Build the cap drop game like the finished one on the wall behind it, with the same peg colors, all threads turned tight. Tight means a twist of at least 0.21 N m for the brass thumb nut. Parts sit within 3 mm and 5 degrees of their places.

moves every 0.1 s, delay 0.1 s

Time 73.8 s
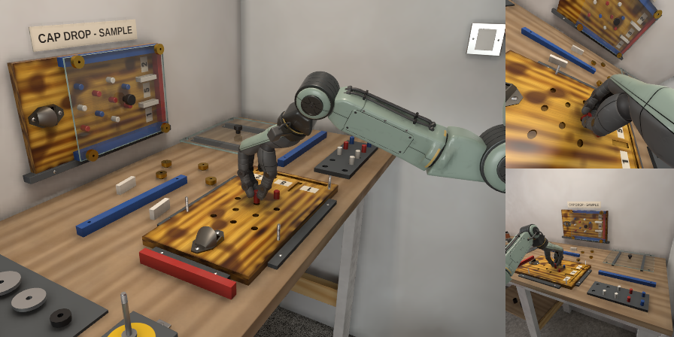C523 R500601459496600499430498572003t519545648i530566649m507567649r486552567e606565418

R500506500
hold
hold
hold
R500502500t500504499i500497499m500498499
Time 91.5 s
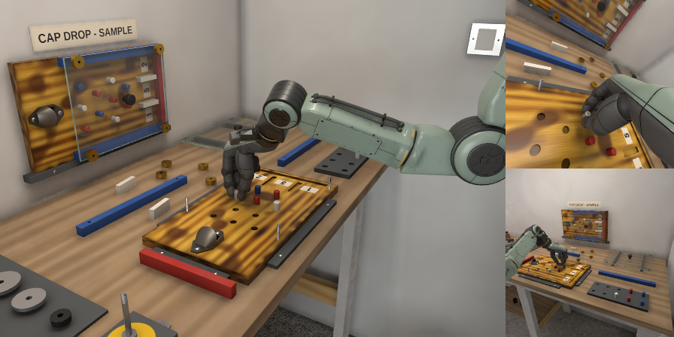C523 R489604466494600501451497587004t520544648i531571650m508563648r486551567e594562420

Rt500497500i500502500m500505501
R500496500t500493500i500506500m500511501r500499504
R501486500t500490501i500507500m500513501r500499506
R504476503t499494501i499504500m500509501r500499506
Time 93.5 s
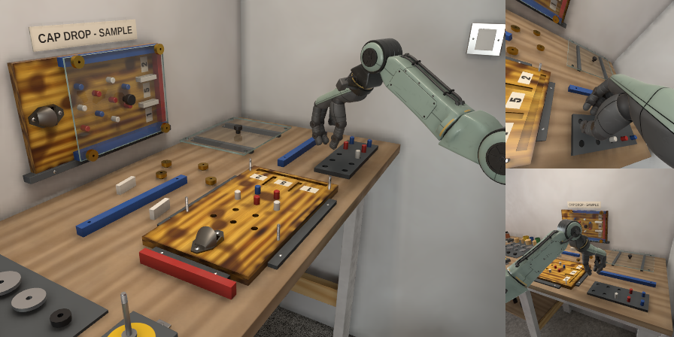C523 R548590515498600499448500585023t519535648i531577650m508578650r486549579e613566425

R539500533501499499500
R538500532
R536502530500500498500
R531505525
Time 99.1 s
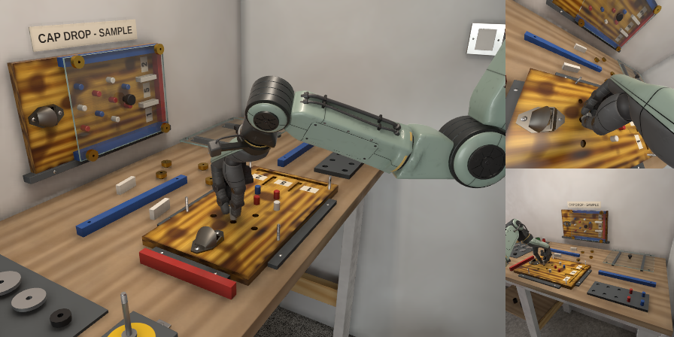C523 R487600439504600499451503587003t519544649i531565650m508568650r486551568e587561414

R500500500
hold
R500500500500500501500
R501502499502500504500
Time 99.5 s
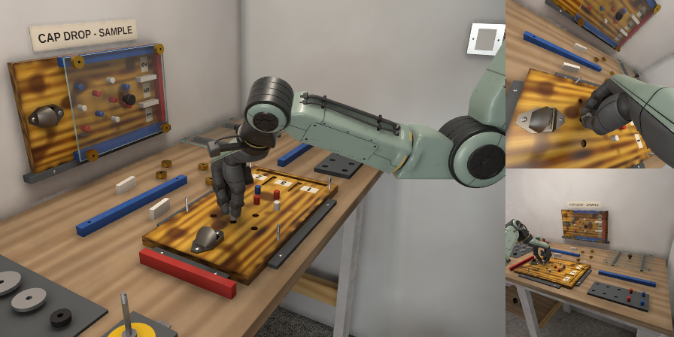C523 R487600439504600499452502588003t519544649i531565650m508568650r486551568e587560414

R502504498503500506500
R502506499502500504500
R501507500
R500505500
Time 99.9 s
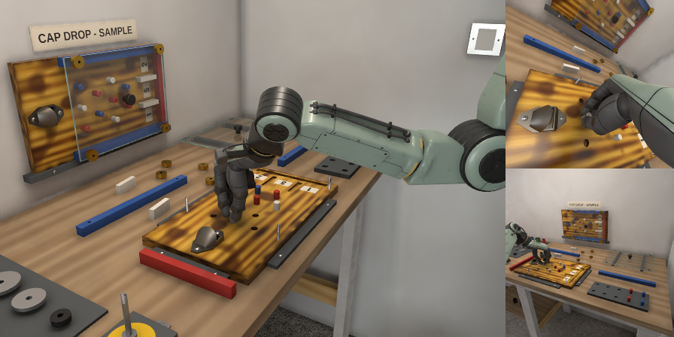C523 R487602439498600502452497588003t519544649i531565650m508568650r486551568e591562413

hold
hold
Rt502511497i499495498m499493497r500501499
R500500500t502508498i499496499m499495498
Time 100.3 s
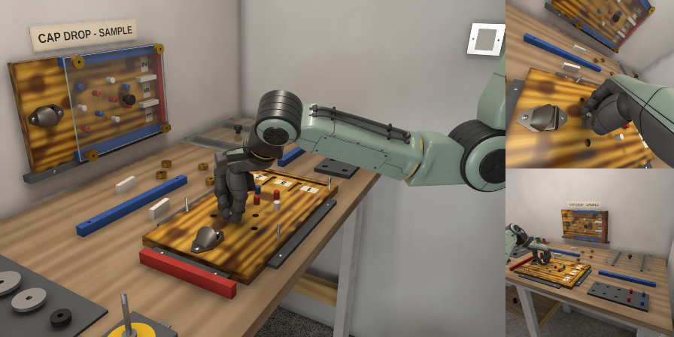C523 R487603439498600502452497588003t519544649i531565650m508568650r486551568e591562413

R500502500t501503499i500499499m500498499r500500501
R500503500t499500500i499500500m501501500r500499501
R500503500t499499500i500501500
R500501500m500501500
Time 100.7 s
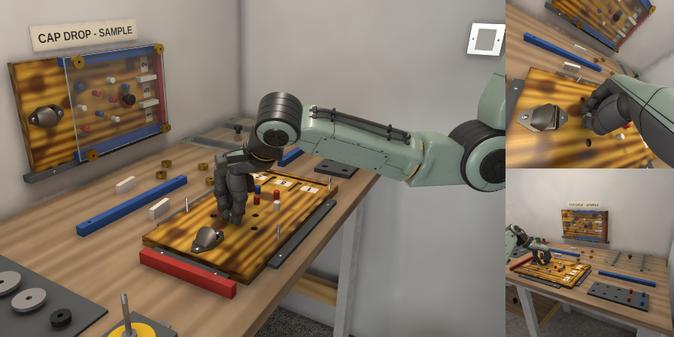C523 R487604439498600502452497588005t519543649i531566650m509568650r486551568e592562413

Rt500499500i500501500m500501500
Rt500497500i500503500m500503500
Rt500493499i500508499m500507499r500499503
R500496500t501490499i499513499m500510499r500499506
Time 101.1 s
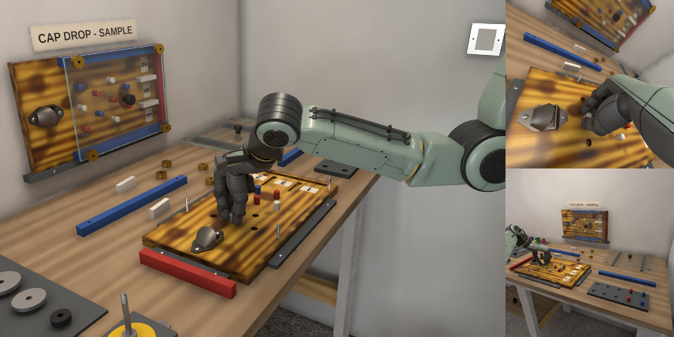C523 R487604439498600502452497588009t519541649i531568650m509571650r486551568e592562413

R500485500i500509500m500506500r500499506
R495475502500498500500t500498500i500504500m500502500r500499507
R486471507500494500500i500499500r500499506
R477474511500489500500m500499500
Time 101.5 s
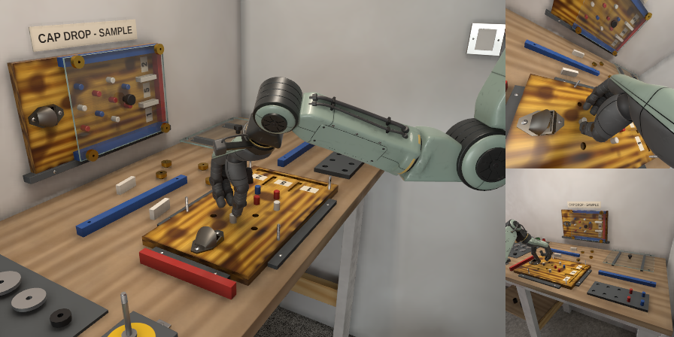C523 R486596439498600502450497586026t520533648i531578650m509578649r486549577e590561413

R467482515499485500500t500502500
R462492517499483499500
R460497518500482499500
R460499518500481500500
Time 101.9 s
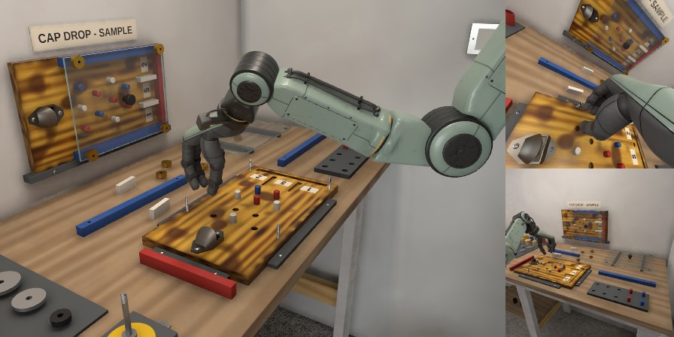C523 R471590446499600501431499573023t520535648i531577650m509577649r486549579e579557417

R460500518499481500500
R461501518499482500500
R464505517500483501500
R470510514500486501500
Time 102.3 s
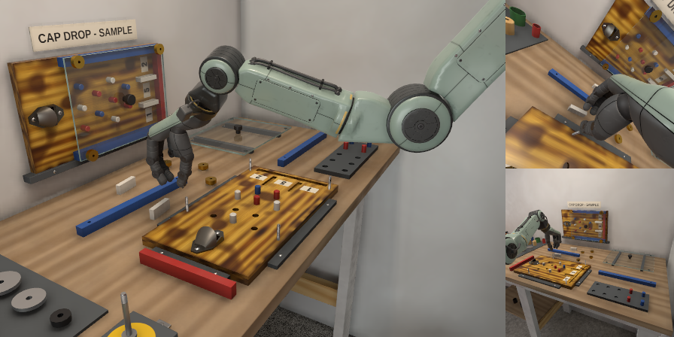C523 R454590454501600500414501551023t520535648i531577650m509577649r486549579e566549424

R481516509500491501500
R490517504500496501500
R497511501
hold
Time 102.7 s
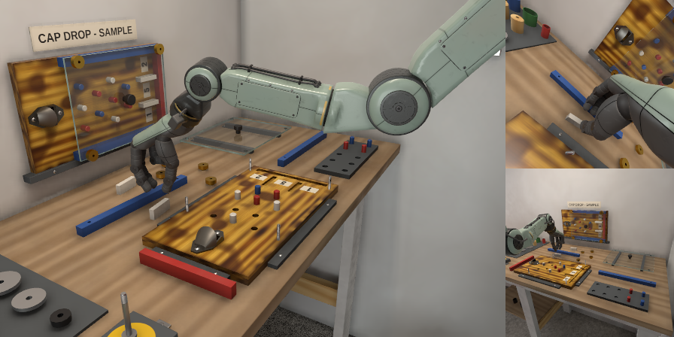C523 R446596457501600500408501540023t520536648i531577650m509577649r486549579e559543429

hold
hold
R500509498
R500518498
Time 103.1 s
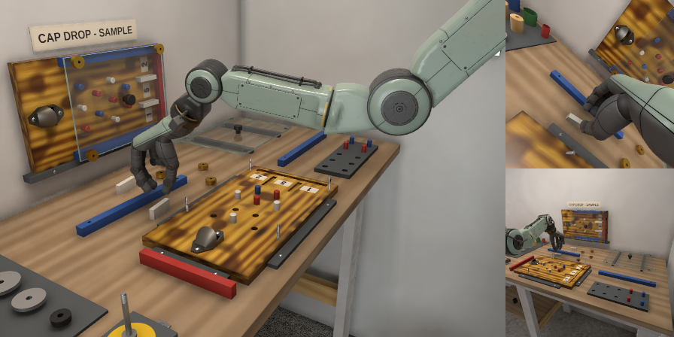C523 R446597457500600500408500540023t520536648i531577650m509577649r486549579e559543429

R500521499
R500518499
R500513500
R500509500i500499500m500499500
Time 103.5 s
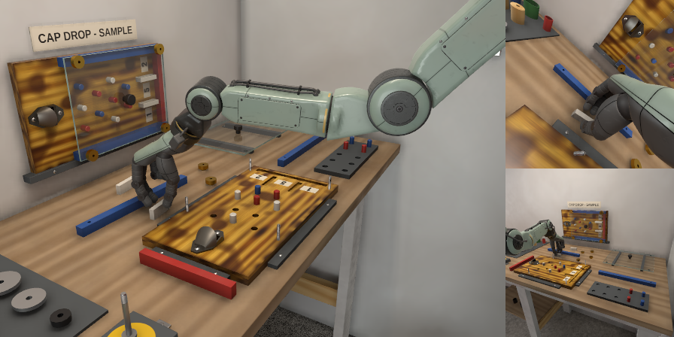C523 R446605457500600500408500540023t520536648i531577650m509577649r486549579e559543429

R500504500t500503500i500496500m500496500
R500502500m500496500
Rt500503500i500496500m500496500
Rt500503500i500496500m500496500
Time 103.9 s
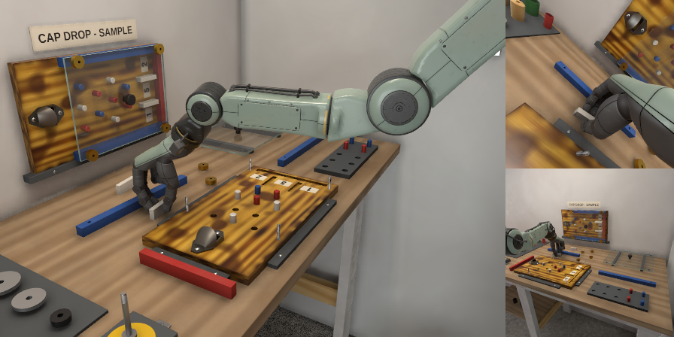C523 R446607457500600500408500540017t520538648i531573650m509574649r486549579e559543429

Ri500496500m500496500
Rt500503500i500495500m500495500
Rt500503500i500495500m500495500
Rt500499500i500497500m500498500
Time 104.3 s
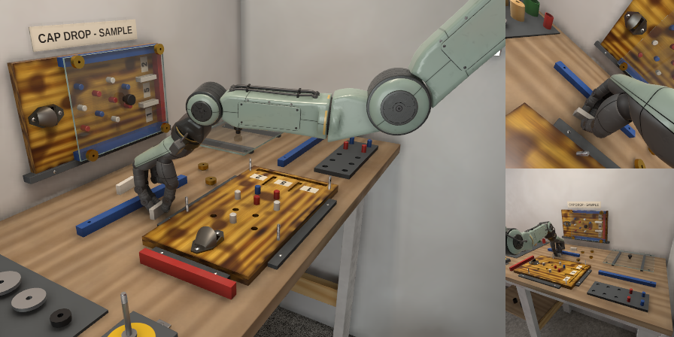C523 R446607457500600500408500540010t520540648i531569650m509569650r486549579e559543429

R501498500t500505499i499499499m499499499
R501489500t501511497i499497498m499497498r500500497
R501478500t501515495i499495498m499495497
R507467502t501513496r500500496
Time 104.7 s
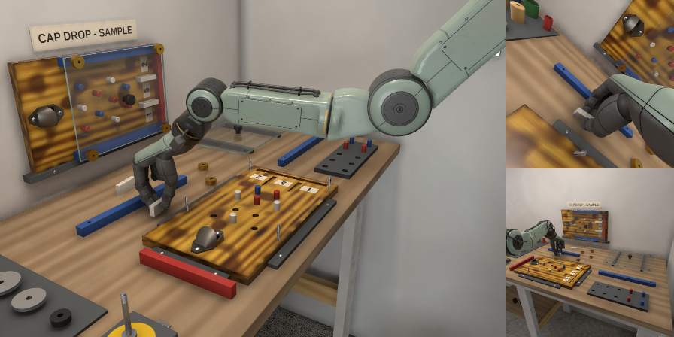C523 R446604457500600500408500540008t520541648i531568650m508568650r486549578e559544429

R515462505500501500500i499493498m500493497r500500497
R529470509500502500500r500500497
R542483513r500500497
R549493516499502500500r500501497
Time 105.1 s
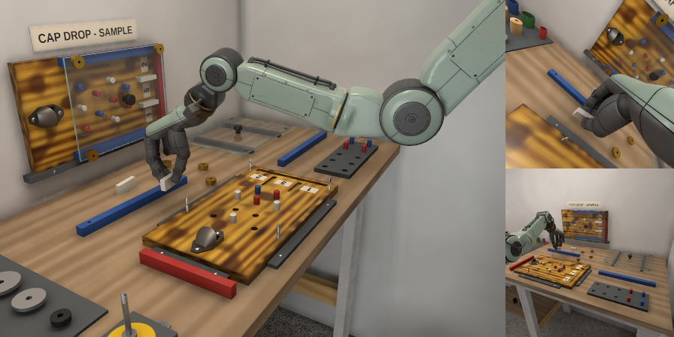C523 R455590459499600501409499542007t520542648i531568650m508568649r486549574e565548429

R551498517500503500500
R553501517500503499500r500501497
R552501517500502499500
R552501517500502499500r500501497
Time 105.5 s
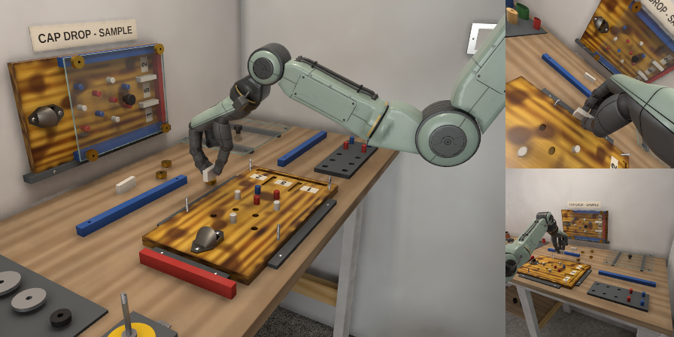C523 R477589467498600500411498545007t520542648i531568650m509568649r486550570e582557428

R552501517500503499500
R553501518500503499500
R553501517500502499500
R552503517500502499500
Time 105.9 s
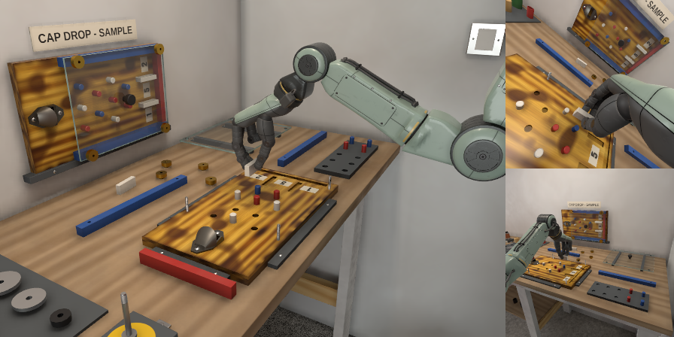C523 R500589474498600501413498548007t520542648i531568650m509568649r486551568e598563426

R550506517500503499500
R542515514
R532524510500502499500
R518526506
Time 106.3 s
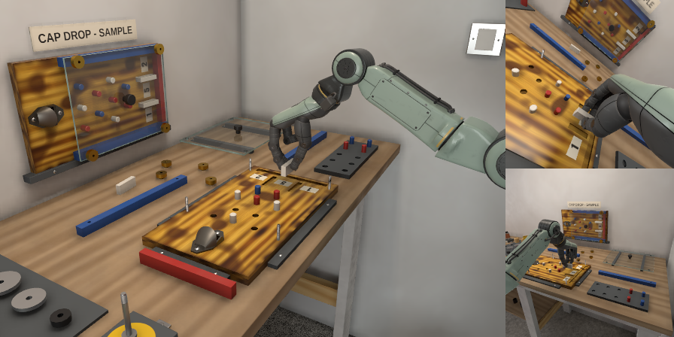C523 R520594481498600501414498551007t520542648i531568650m509568649r486551568e612566421

R506522502
R500513500
hold
hold
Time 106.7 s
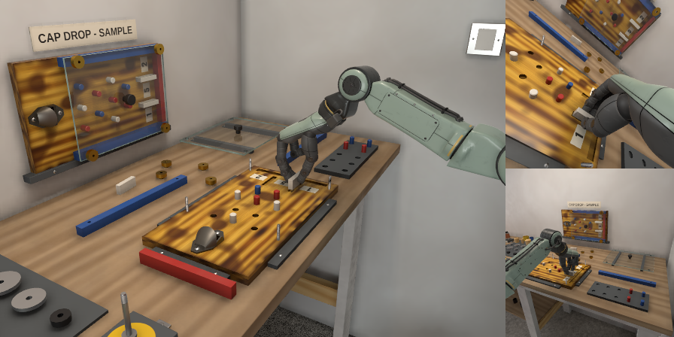C523 R522601482499600501415499552007t520542648i531568650m509568649r486551568e616566418

hold
R500502500501500502500
R499504500501500503500
R499505499
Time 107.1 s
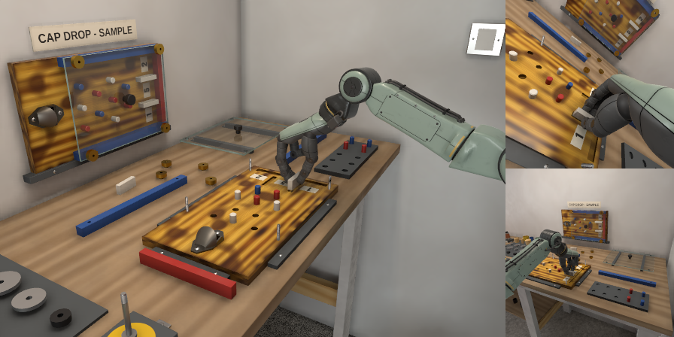C523 R522602482497600501415497552007t520542648i531568650m509568649r486551568e617566417

R500503500
R500503501
R500502501
hold
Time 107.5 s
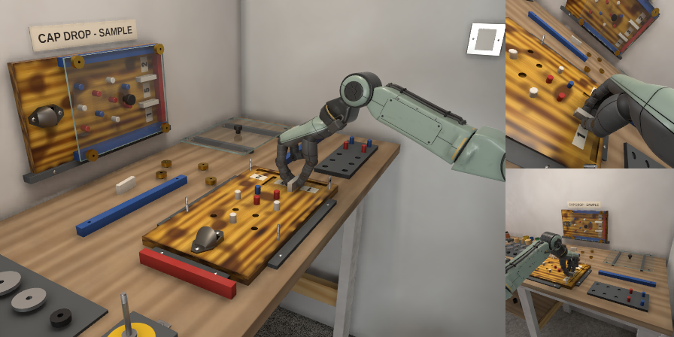C523 R522603482496600501415496552007t520542648i531568650m509568649r486551568e618566417

hold
R500501500t501506498i499497499m500497499
R500502500t500499500i500499500m500499500
R500502499i500501500m500501500
hold
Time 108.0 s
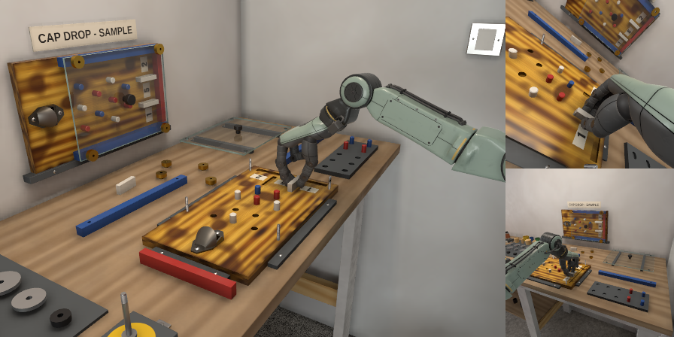C523 R522604482496600502415496552009t520541648i531568650m509568650r486551568e618566417

Rt500500499i500502500m500501500
Rt500499500m500501500
Rt500495500i500505500m500506500r500500501
Rt500493501i500507500m500508500r500498505
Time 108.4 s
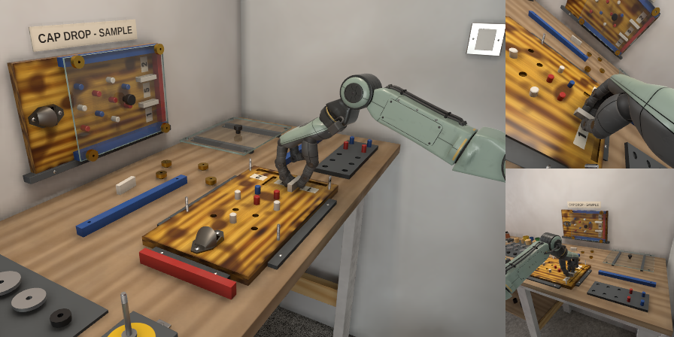C523 R522604481496600502415496552011t520539648i531570650m509570650r486551568e618566416

R500493501t500492501m500506500r500497507
R500483501t500493501r500498508
R504475507t500499500r500500506
R510471515500499500500t500503500r500501504
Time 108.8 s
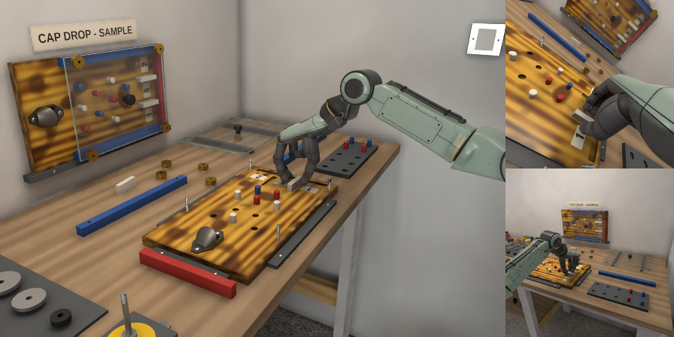C523 R522600482496600502415496552026t520532649i531577650m509577650r486548575e617566417

R517475527
R523484537500499499500r500500501
R527493542
R528498544500499499500r500500501
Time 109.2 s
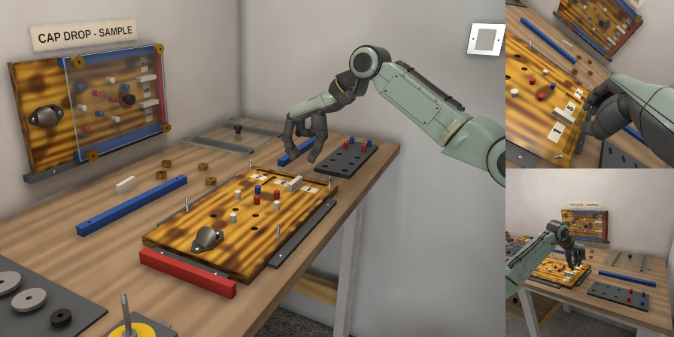C523 R529590493496600502414496551024t520534649i531577650m509577650r486549579e614566422

R528500544499499499500
R527500543500499499500
R527500543
R527500543500499498500
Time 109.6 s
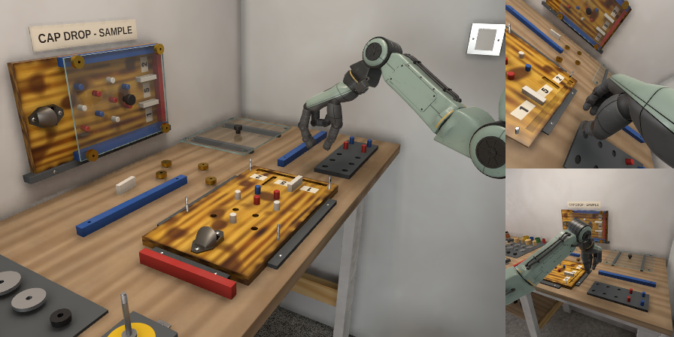C523 R541590512497600501413497549023t520535649i531577650m509577650r486549580e612564431

R528500543
R527500543500499499500
R528500543
R528499543500499499500
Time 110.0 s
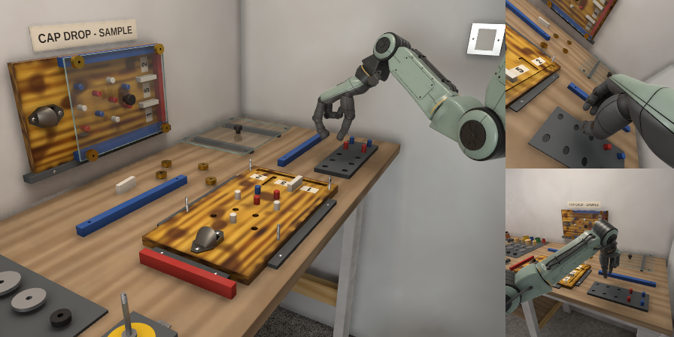C523 R553590531498600500412498548023t520535649i531577650m509577650r486549580e611561444

R526500541
R524502539501499499500
R519506531
R513511520
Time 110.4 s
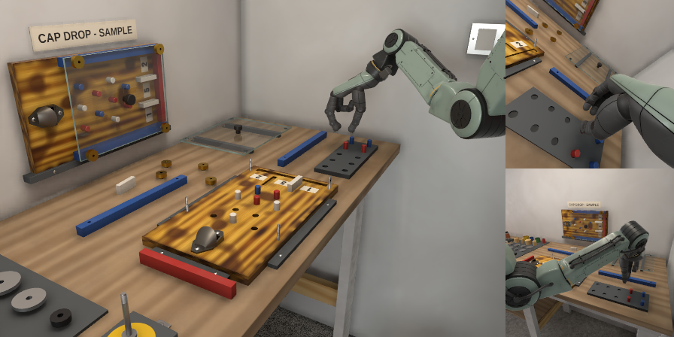C523 R565591549499600500411499546023t520535649i531577650m509577650r486549580e612555459

R506511509
R502505503
hold
hold
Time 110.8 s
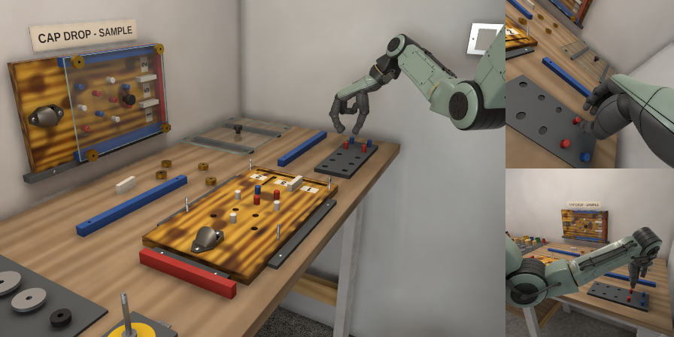C523 R568594555499600500411499546023t520535649i531577650m509577650r486549580e613553463

R500502499
R498509498
R497516496
R498520497
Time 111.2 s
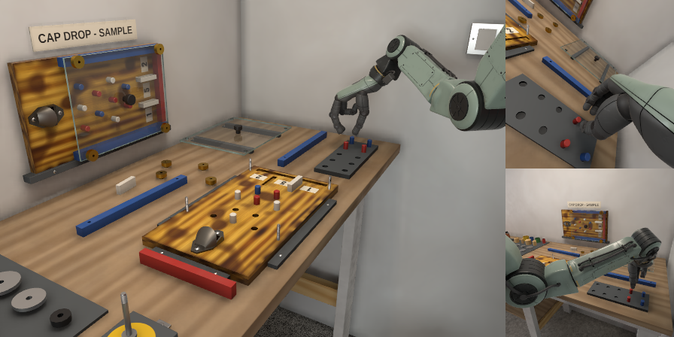C523 R568596555499600500411499546023t520535649i531577650m509577650r486549580e613554462

R499519499
R500513500
R500508500t500502500i500498500m499498500
R500504500t500505500i500494500m499495500
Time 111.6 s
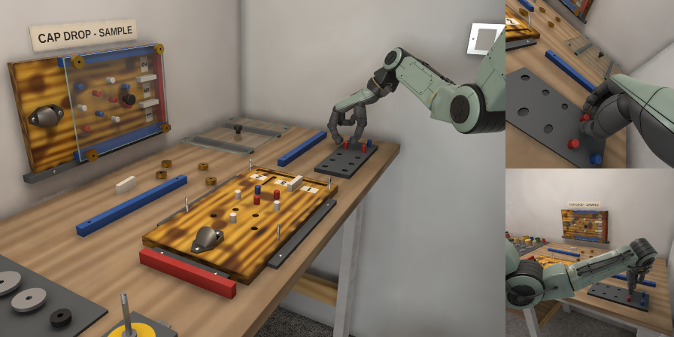C523 R568603554500600500411500546023t520535649i531577650m509577650r486549580e613555460

R500502500t500505500
Rt500505500i500494500m500495500
Rt500505500i500494500m500495500
Rt500505500i500494500m500495500
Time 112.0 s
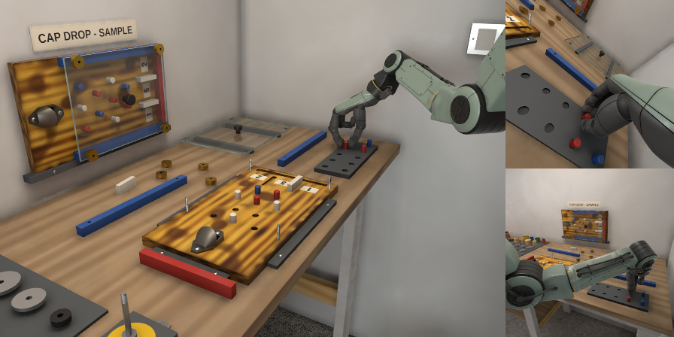C523 R568605554500600500411499546013t520540649i531571650m508572650r486549580e613555460

Rt500505500i500494500m500495500
Rt500501499i499497499m500499499
Rt500506498i499497499m500498499r500500499
R500498500t501510497i499496498m500497498r500500496
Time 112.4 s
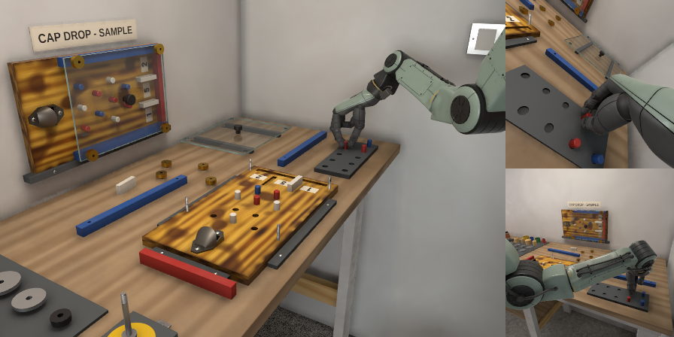C523 R568605554499600500411499546005t520542649i531565651m508568650r486549580e613555460

R500489500t501513496i499495498m500495498
R498478498r500500496
R493469491i499495498m500494497r500500497
R486466482r500500497
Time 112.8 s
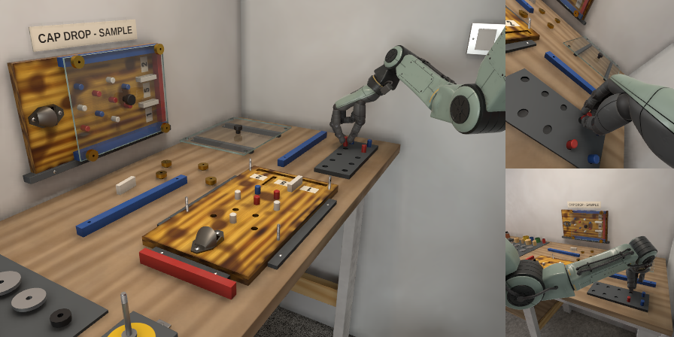C523 R567600554499600501411499546003t520545648i531565650m508568650r486549576e613555460

R477474471r500501497
R470485462499501499500
R467494458r500501497
R467499458500501500500
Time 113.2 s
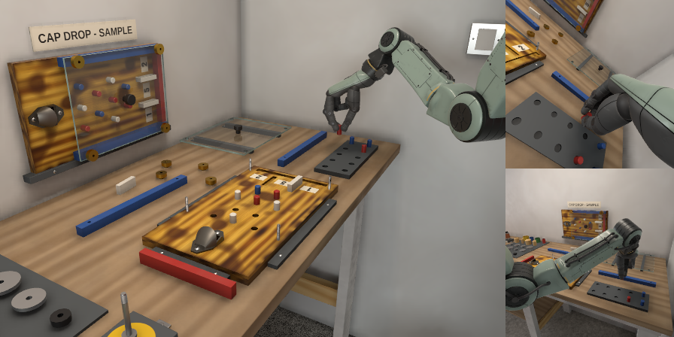C523 R558588542500600501412500547002t520545648i531565650m508568650r486550572e610558454

R467501458r500501497
R467500458500500501500
R467500458
R467500458r500501499
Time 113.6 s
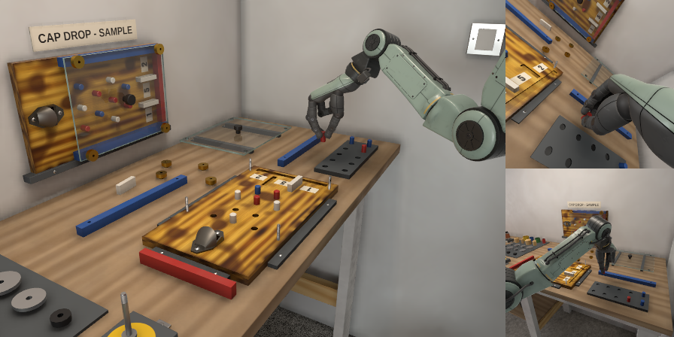C523 R544588523500600501412499548002t520545648i531565650m508568650r486551569e608562441

R467500459500501501500
R467500459
R468501458
R467500458
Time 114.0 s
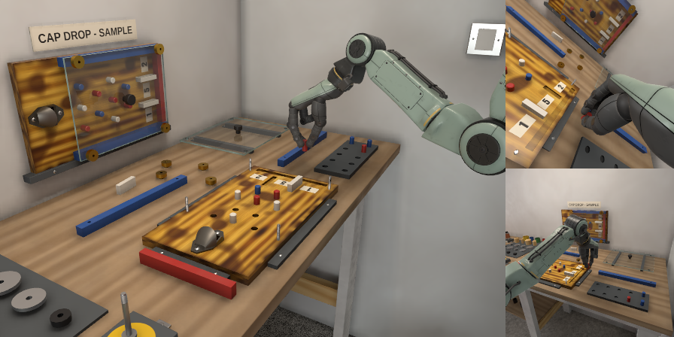C523 R529588505499600502413499549002t520545648i531565650m508568650r486552568e608564431

R467500458500501500500
R467500459
R467500459
R467500458500500501500
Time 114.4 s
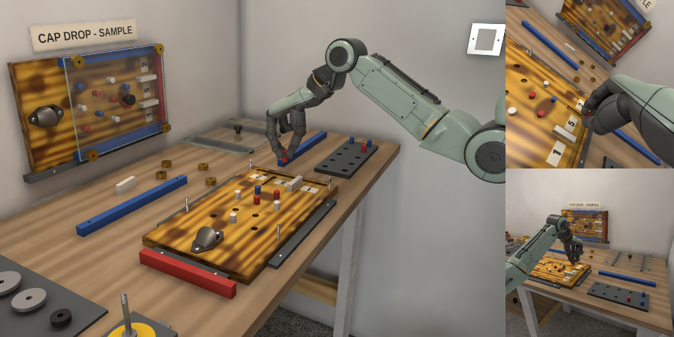C523 R515588486500600502413499550002t520545648i531565650m508568650r486552568e606565426

R467500458500501501500
R468500459
R467502459
R469505460
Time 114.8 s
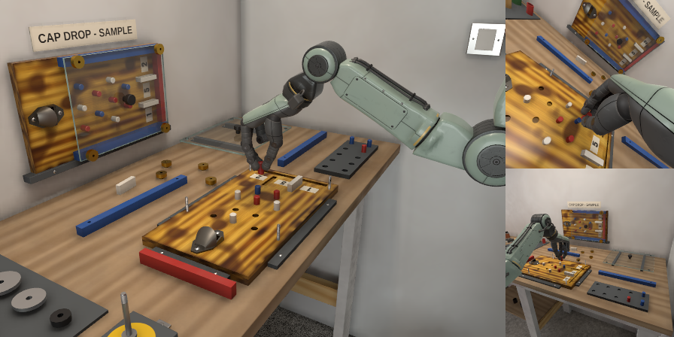C523 R500588468500600503414498551002t520545648i531565650m508568650r486552568e601564423

R475514467500500501500
R482523477
R491526488
R497522497
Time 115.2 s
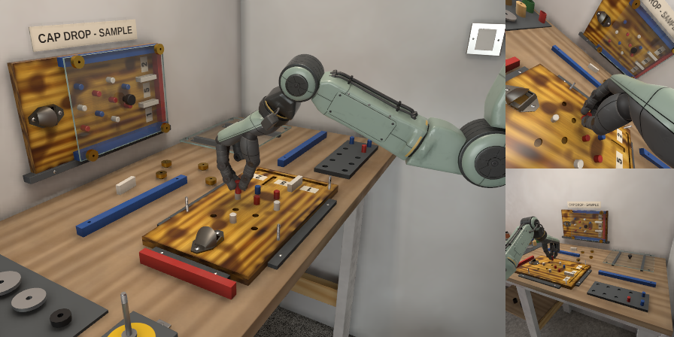C523 R489594453499600503414498551002t520545648i531565650m508568650r486552568e597563420

R501512501
R501503501
hold
hold
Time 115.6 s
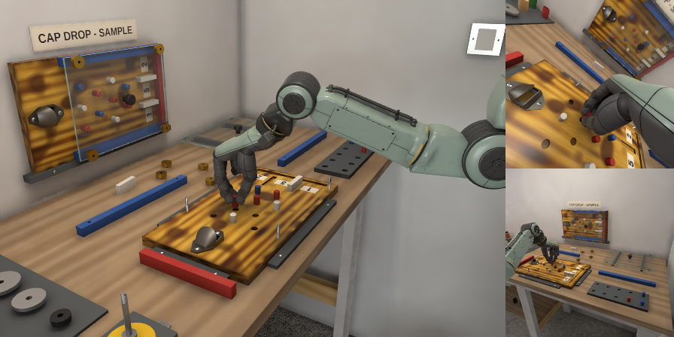C523 R488600452499600503414498551002t520545648i531565650m508568650r486552568e598564419

R501502499501500502500
R501504498503500503500
R501506499
R501508500501500501500
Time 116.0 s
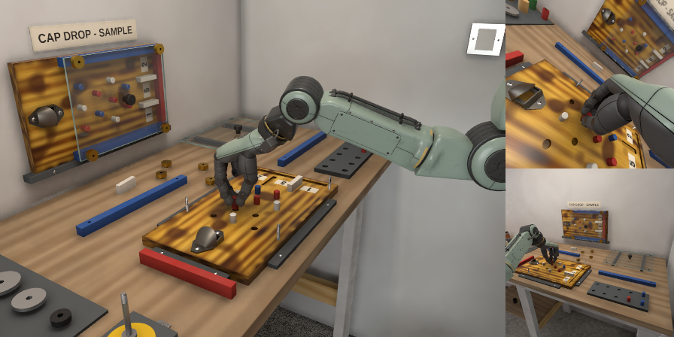C523 R488601452496600505414494551002t520545648i531565650m508568650r486552568e600564419

R500506500
hold
hold
hold
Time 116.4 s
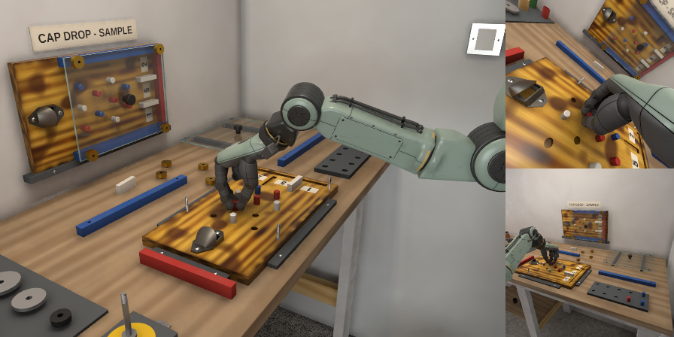C523 R488603452496600506414493551002t520545648i531565650m508568649r486552568e601564418

R500500500
Rt500508498i499497499m500495498
R500502500t500503499i500499499m500498499
R500503500t500499500i500501500m500501500
hold
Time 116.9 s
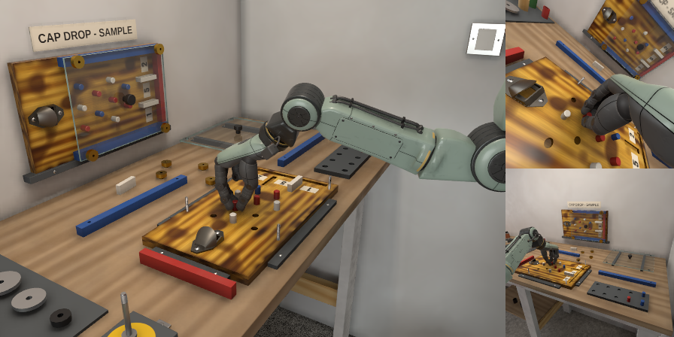C523 R488604452496600506414493551004t520544649i532565650m508568650r486552568e601564418

R500501500t500499500i500501500m500501500
Rt500499500i500501500m500501500
Rt500497500i500503500m500503500
Rt500492500i500510500m500507500r500499503
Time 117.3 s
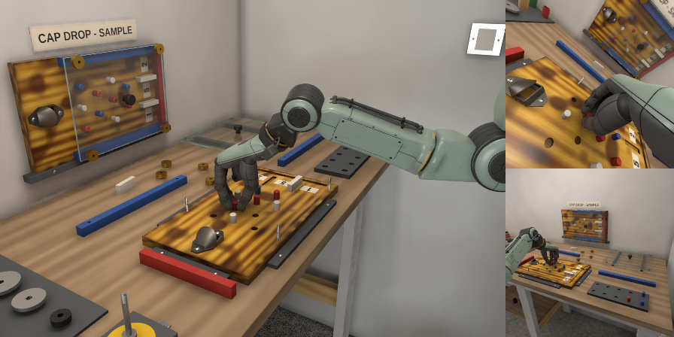C523 R488604452495600506414493551006t520543648i532567650m508570650r486552568e601564418

R500497500t500489500i499512500m500509499r500499506
R501487500t499488500i499508500m500505500r500499506
R504476504t499495500i499502500m500501500r500499506
R511470511t500501500r500498505
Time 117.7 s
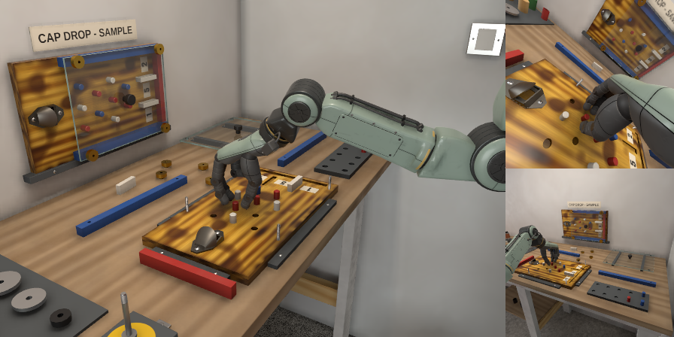C523 R489600452495600506414493551027t520532648i531578650m508578649r486550574e601564418

R519472520499501500500r500498505
R528482529499502499500
R534491535499502499500
R536497537500503499500
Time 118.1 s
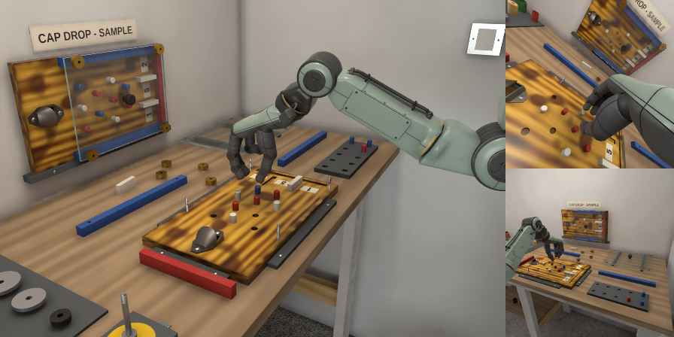C523 R498590462496600505415494552024t520534648i531577650m508577649r486548579e603565420

R536500537500503499500
R536501536500502499500
R536500537500502499500
R536500537500503499500
